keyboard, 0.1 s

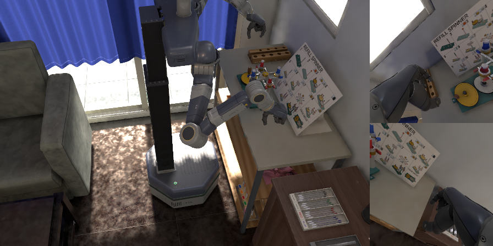R 363 1027 904, 0 100 0, 99 0 17, 33, tips 15 14 124, 15 79 125, 7 44 74, -10 40 66, -22 40 60. L 365 977 1477, 0 100 0, -98 0 -18, 32, tips 15 -14 124, 15 -79 126, 6 -44 74, -10 -40 66, -21 -39 59. Base. Camera 2069, -1 75 66, 100 2 0

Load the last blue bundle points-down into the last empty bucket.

esc
